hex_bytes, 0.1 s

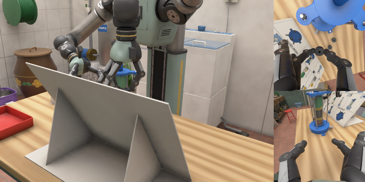R -179 344 1019, 57 35 -74, -79 0 -61, 70, tips 0 -45 145, 23 101 130, 0 43 147, -23 102 129. L -27 272 750, 0 100 1, 91 0 41, 20, tips 0 20 144, 23 -89 140, 0 -18 146, -23 -78 145. Camera 438, 1 35 94, 100 -2 0

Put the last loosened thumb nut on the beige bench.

80080080080080080071180080080080080080080080080080080080079783187D80A7FF8EDF52800800800800800800800800800800800800
